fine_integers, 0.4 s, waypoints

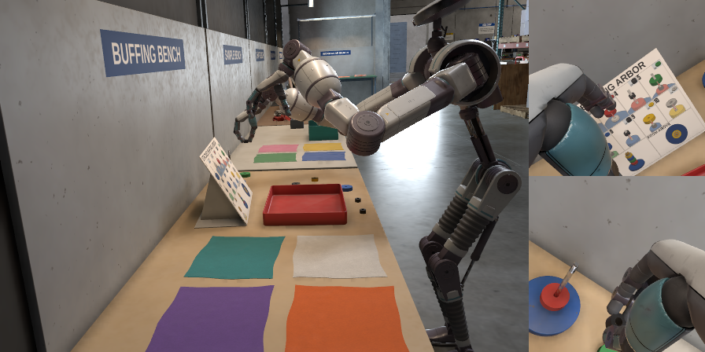R 931 -240 212, 1 -4 -100, 100 0 1, 14, tips 22 42 153, 30 77 154, 6 76 154. L 776 150 376, 0 0 -100, -100 0 0, 119, tips 22 14 152, 30 -130 154, 6 -130 154. Base. Camera 614 2005 586, 10 -96 -24, -99 -9 -5
93117,-24032,21208,21934,21981,-246,1439,2208,4155,15276,3037,7664,15393,587,7604,15447,77626,15043,37569,-22207,22187,42,11900,2155,1357,15193,2990,-12960,15360,581,-13013,15447,0,0,0

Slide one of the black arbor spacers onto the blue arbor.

99469,-16511,21284,21812,21851,-108,56,2261,5053,15003,3001,7118,15231,631,7234,15245,77631,15062,37562,-22212,22197,26,11900,2155,1357,15193,2990,-12960,15359,581,-13013,15447,-9,-6,-1
